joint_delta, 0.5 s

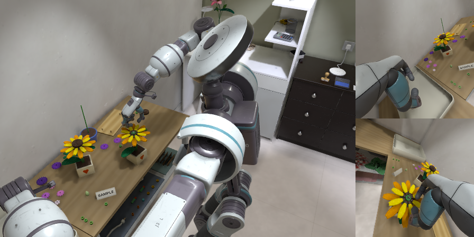R joints 120 66 -128 128 -106 40 -165, 508 -219 241, -8 -9 -99, 63 76 -13, 13, tips 24 34 133, 26 82 135, 9 54 93. L joints 110 85 -100 112 91 -50 -3, 602 439 353, 0 0 -100, -87 49 0, 14, tips 24 -34 133, 26 -82 135, 9 -54 93. Torso joints 544. Base. Camera -88 828 1271, 24 -73 -64, -95 -31 0

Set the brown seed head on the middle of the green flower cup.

R500500500500500500500530t501477518i501529519m499515538 Lt500500500i500500500m500500500 B500500500
